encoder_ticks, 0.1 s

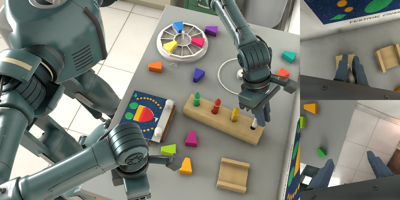R joints 116 74 -94 113 -76 103 9, 382 -344 961, 4 2 -100, 53 -85 1, 72. L joints 97 8 -94 63 86 -71 31, 618 -16 884, 34 -16 -93, -43 -90 0, 11. Torso joints 262. Base. Camera 537 -687 1830, -19 55 -82, 94 33 -1
3366,2891,976,3336,1186,3225,2146,72,3150,2136,977,2761,3029,1239,2398,11,262,0,0,2048

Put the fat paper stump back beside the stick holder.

3365,2892,975,3337,1185,3223,2146,72,3139,2137,953,2766,3028,1266,2405,0,263,0,0,2048
